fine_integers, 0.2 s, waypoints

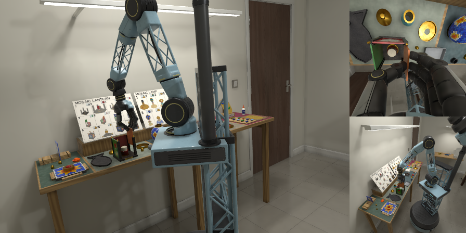R 384 -289 179, -12 -8 -99, -79 -59 15, 0, tips 0 -12 175, 30 9 177, 0 9 177, -30 9 178. Base. Camera 20 1085 502, 5 -98 -20, -100 -4 -9
38400,-28936,17919,26928,-13444,-1047,0,0,-1232,17501,3034,930,17748,0,915,17733,-3034,868,17773,0,0,0

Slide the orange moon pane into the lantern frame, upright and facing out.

38440,-28954,14913,26927,-13456,-975,35,0,876,16335,3034,-204,17290,0,-102,17240,-3034,-237,17260,-2,0,0
